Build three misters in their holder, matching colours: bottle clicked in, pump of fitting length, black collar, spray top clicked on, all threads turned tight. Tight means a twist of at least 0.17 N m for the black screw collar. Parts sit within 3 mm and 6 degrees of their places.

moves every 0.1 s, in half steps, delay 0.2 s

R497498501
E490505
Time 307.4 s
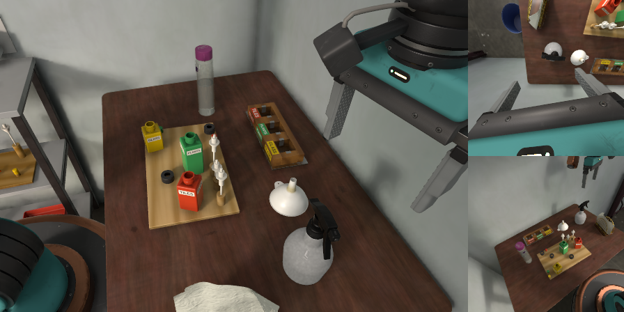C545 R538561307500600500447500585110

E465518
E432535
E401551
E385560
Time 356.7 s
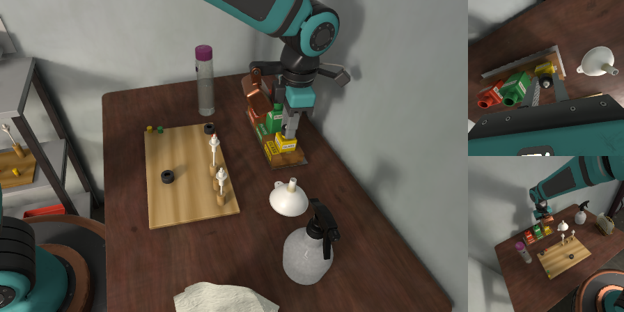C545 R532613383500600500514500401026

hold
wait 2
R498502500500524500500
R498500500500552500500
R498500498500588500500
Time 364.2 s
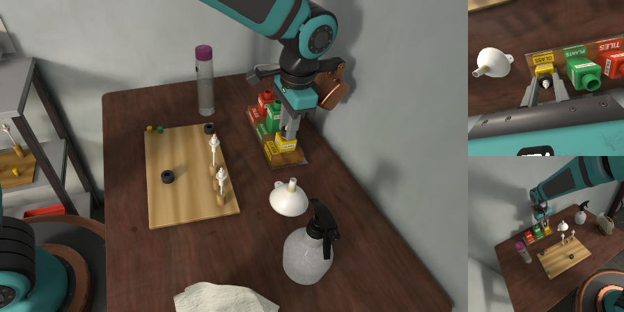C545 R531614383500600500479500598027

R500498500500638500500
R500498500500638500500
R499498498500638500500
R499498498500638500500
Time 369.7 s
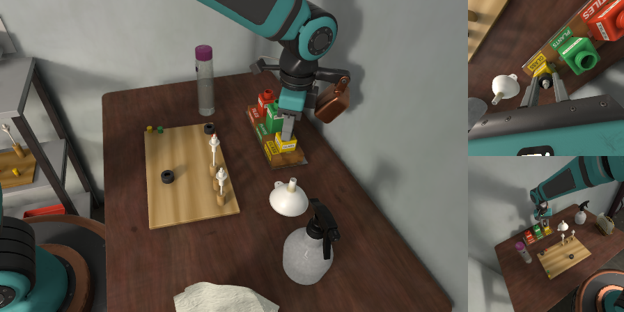C545 R532615383500600501527499596027

R499498498500638500500
R498498499502636501500
R498498499502636501500
R499498502500626500500
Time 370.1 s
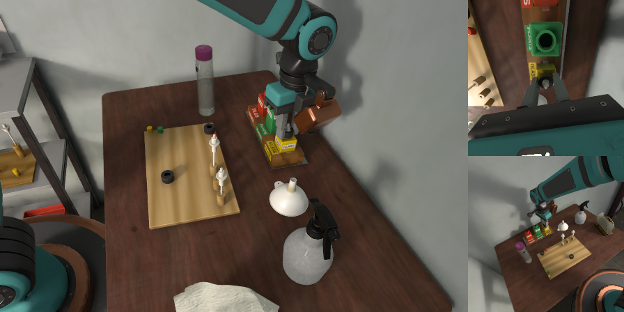C545 R532615383500600500589500546027

R500498500500608500500
R500498500500576500500
R500498500500542500500
R500498500500518500500
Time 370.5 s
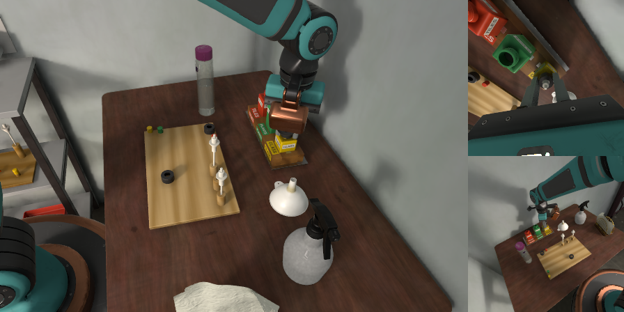C545 R532615383500600500594500467027

hold
hold
hold
R500504500500500500490
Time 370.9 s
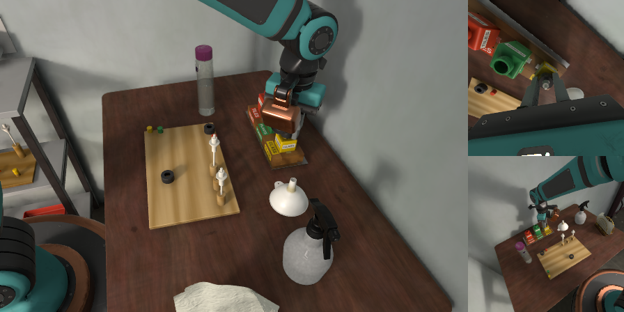C545 R532615383500600500589500455027

R500508500500502500490
R500508500500518500490
R500510500500534500500
R500510500502534499500
hold
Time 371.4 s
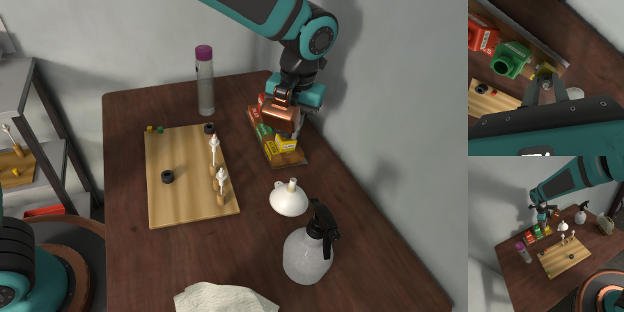C545 R532615383500600500588500453026

hold
hold
hold
R500504500500502500519
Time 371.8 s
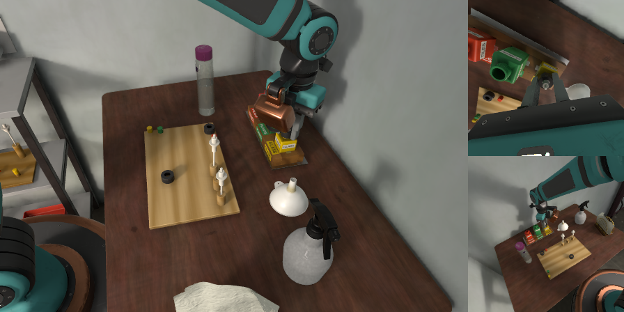C545 R532615383500600500581500441026

R500500500
R499498498
R496490498
R496480498
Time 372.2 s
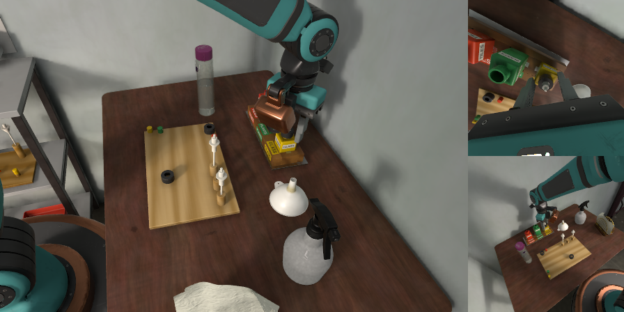C545 R532616384499600500581500441045

R497468500
R499448498
R495434496
R480430480
